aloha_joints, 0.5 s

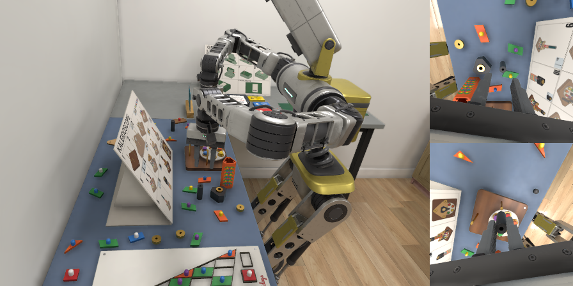R joints 110 57 -108 127 -82 83 -53, 345 -202 162, 0 0 -100, -85 -53 0, 18. L joints 103 37 -102 115 -83 81 -27, 380 114 152, 0 0 -100, 97 -22 0, 35. Torso joints 375. Base. Camera 489 899 675, -15 -86 -49, -99 12 9
[1.796, 0.651, -1.788, 2.011, -1.441, 1.422, -0.466, 0.32, 1.918, 0.988, -1.881, 2.220, -1.429, 1.445, -0.932, 0.17, 0.375, 0.000, 0.000, 0.000]

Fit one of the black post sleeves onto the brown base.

[1.796, 0.652, -1.788, 2.012, -1.441, 1.421, -0.466, 0.32, 1.867, 0.992, -1.907, 2.224, -1.495, 1.406, -0.927, 0.14, 0.375, 0.000, 0.000, 0.000]
